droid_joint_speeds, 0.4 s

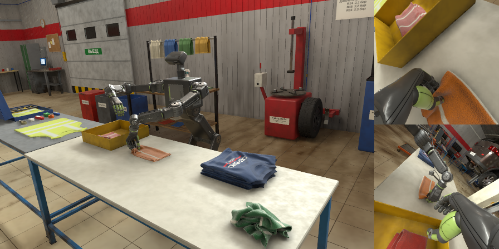R joints 86 59 -77 91 120 -67 -47, 498 -223 226, 4 14 -99, 26 95 14, 50, tips 15 14 124, 21 80 125, 4 79 125, -13 80 122, -28 82 109. L joints 75 4 -85 45 89 -72 -52, 563 17 17, 0 36 -93, 0 93 36, 8, tips 16 -32 126, 21 -57 125, 4 -53 127, -13 -50 122, -28 -52 110. Torso joints 406. Base. Camera 1699 1512 729, -72 -64 -29, -65 76 -6

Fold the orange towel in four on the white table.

[0.00, 0.00, 0.00, 0.00, 0.00, 0.00, 0.00, 0.48, 0.000, 0.000, 0.000, 0.000, 0.000, 0.000, 0.000, 0.000, 0.000, 0.000, 0.000, 0.000, 0.000, 0.000, 0.000, 0.00, 0.00, 0.00, 0.00, 0.00, 0.00, 0.00, 1.00, 0.000, 0.000, 0.000, -0.001, 0.018, -0.001, 0.000, -0.008, 0.000, 0.000, 0.000, 0.000, 0.000, 0.000, 0.000, 0.000, 0.000, 0.000, 0.000]
